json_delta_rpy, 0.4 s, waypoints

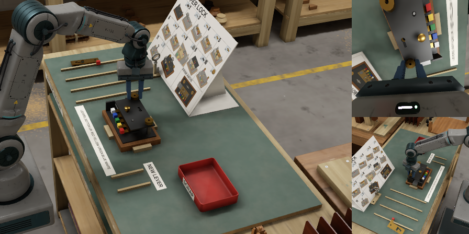R 517 103 980, 0 0 -100, -96 27 0, 26. Base. Camera -87 -1337 2104, 37 70 -61, 90 -43 6

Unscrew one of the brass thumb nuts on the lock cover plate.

{"arm": {"position": {"x": -1.1, "y": -0.3, "z": 1.9}, "rotation": {"roll": 0.0, "pitch": 0.0, "yaw": 56.7}, "grip": 0.15}}
